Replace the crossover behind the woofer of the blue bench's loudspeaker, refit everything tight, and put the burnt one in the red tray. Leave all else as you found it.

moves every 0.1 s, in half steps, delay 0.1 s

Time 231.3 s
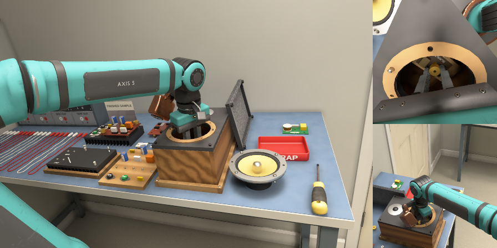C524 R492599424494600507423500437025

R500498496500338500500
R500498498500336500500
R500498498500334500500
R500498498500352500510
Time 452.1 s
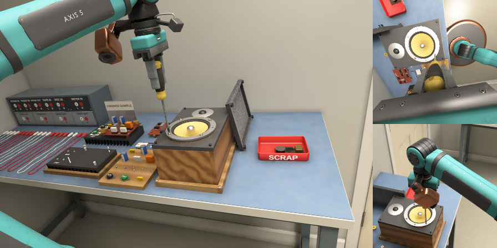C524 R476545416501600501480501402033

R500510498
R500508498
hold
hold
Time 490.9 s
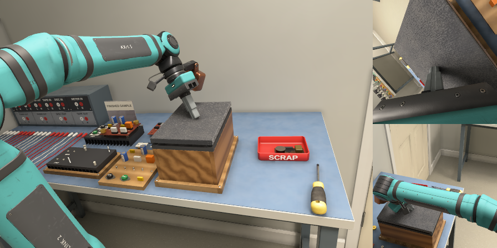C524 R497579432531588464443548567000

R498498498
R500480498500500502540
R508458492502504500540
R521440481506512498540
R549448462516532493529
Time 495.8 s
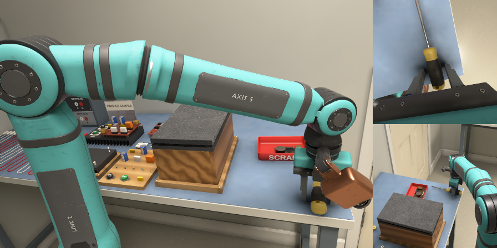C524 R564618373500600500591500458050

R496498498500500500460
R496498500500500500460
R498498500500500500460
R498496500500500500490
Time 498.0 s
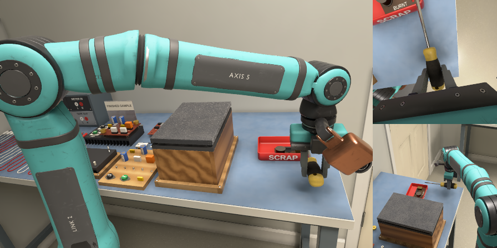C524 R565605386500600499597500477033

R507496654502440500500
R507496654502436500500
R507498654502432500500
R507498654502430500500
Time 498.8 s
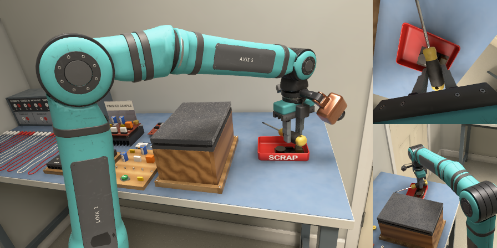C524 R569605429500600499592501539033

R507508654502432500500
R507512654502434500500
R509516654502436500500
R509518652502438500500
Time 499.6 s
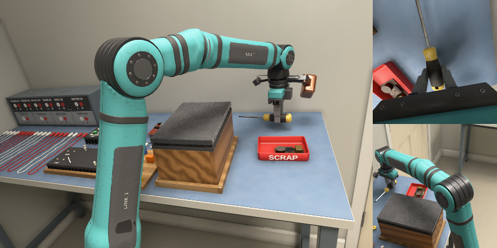C524 R573610474500600499549501587033

R503526588502476500500
R502528556
R499528528
R498526512
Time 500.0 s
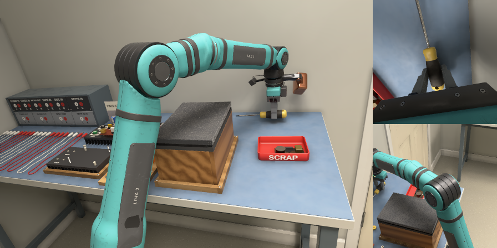C524 R574615490500600499535501594033

hold
R498510500
hold
hold
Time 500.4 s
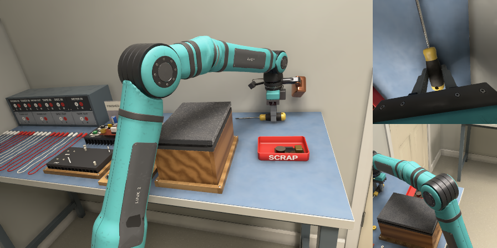C524 R574618491500600500534500594033

hold
hold
R498498500500500500518
hold
hold
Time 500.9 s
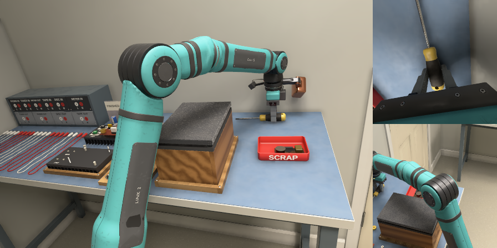C524 R574618491500600500534500594034

hold
R498496498
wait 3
R498482498
R498462498
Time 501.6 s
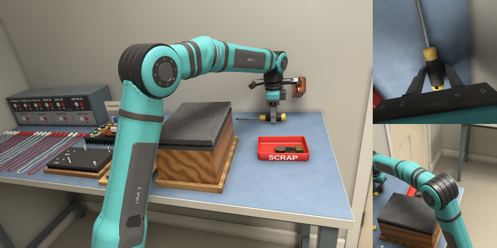C524 R574618491500600500534500594051

R498432498
R496406496500500500509
R490384492
R483368485
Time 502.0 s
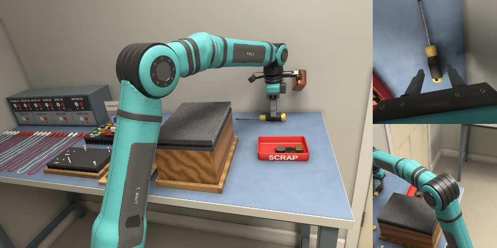C524 R574609491500600500534500594060

R475358477
R471352473
R469354471
R469358471
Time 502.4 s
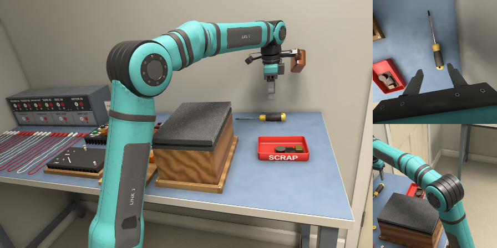C524 R571586488500600500534500594060

R473382475
R479410481
R486444488
hold
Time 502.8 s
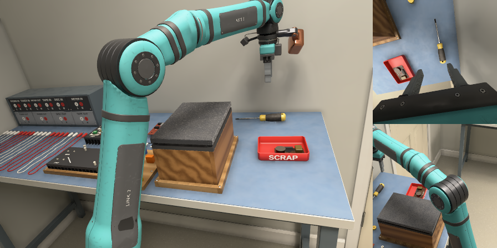C524 R567571485500600500534500594060

hold
hold
hold
hold
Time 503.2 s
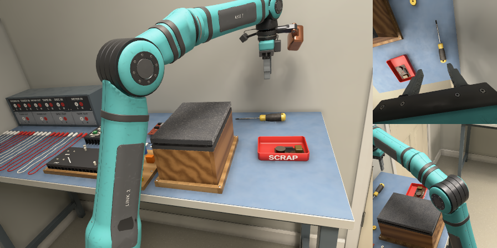C524 R567570484500600500534500594060

hold
hold
hold
hold
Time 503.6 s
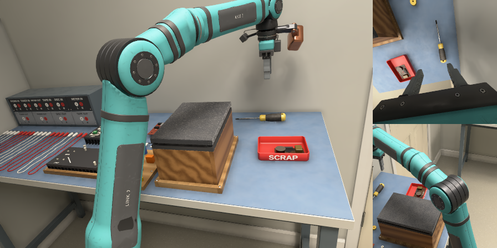C524 R567570484500600500534500594060

hold
hold
hold
hold
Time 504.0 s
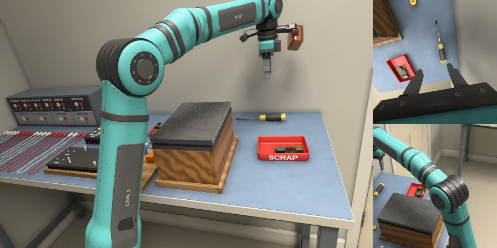C524 R567570484500600500534500594060

done
